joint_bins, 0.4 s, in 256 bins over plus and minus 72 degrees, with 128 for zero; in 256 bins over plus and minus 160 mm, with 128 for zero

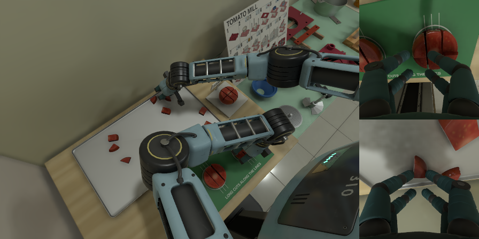R joints 61 6 -84 49 -134 56 152, 626 -47 879, 41 2 -91, 13 99 7, 16, tips 19 -15 131, 19 18 131, -19 12 131, -19 -13 130. L joints 68 -7 -109 100 -111 82 14, 215 -88 915, -4 8 -100, -15 -99 -7, 27, tips 18 21 131, 19 -22 131, -19 -19 131, -19 18 131. Torso joints 826. Base. Camera 247 207 1554, 31 -29 -90, -64 -76 2

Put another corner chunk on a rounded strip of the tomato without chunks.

130 131 129 135 128 133 129 1 128 128 128 128 127 128 128 128 128 128 128 128 135 140 132 137 134 130 112 59 128 128 128 128 128 128 128 127 128 128 129 128 128 128 128 128
